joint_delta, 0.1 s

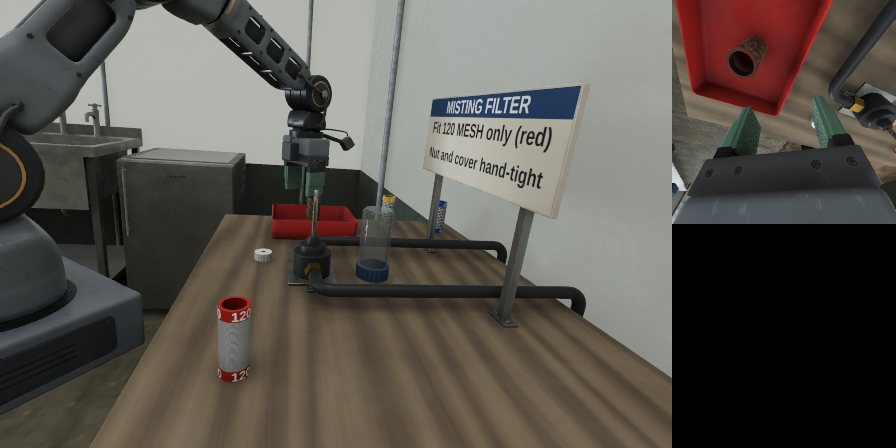R joints 12 30 88 0 61 7, 551 -103 118, 1 1 -100, -33 -94 -1, 66. Torso joints 467. Base. Camera -89 -548 264, 84 47 -28, 51 -86 8

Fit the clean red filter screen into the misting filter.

R532405643496456552500 B500500500
